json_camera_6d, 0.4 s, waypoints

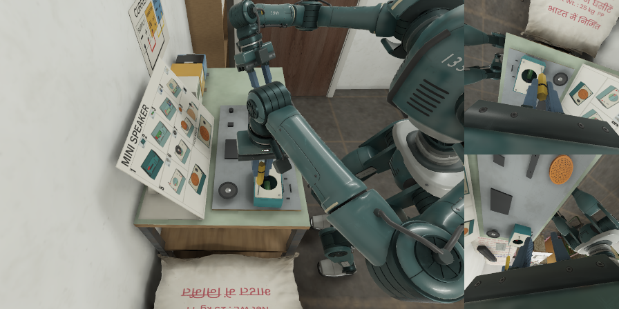R 97 -203 754, 32 84 43, 79 -49 36, 37. L 69 39 590, 3 62 79, -100 6 -2, 16. Base. Camera 1489, -3 -62 -78
{"right": {"position": [0.097, -0.203, 0.754], "rotation": [-0.515, -0.223, 0.827, 0.794, -0.488, 0.363], "gripper": 0.037}, "left": {"position": [0.069, 0.039, 0.590], "rotation": [0.058, 0.784, -0.618, -0.998, 0.062, -0.016], "gripper": 0.016}, "base": [0.000, 0.000, 0.000]}

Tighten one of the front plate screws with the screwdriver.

{"right": {"position": [0.097, -0.203, 0.754], "rotation": [-0.518, -0.223, 0.826, 0.793, -0.487, 0.366], "gripper": 0.037}, "left": {"position": [0.069, 0.041, 0.594], "rotation": [0.058, 0.784, -0.618, -0.998, 0.062, -0.014], "gripper": 0.000}, "base": [-0.001, 0.000, 0.000]}
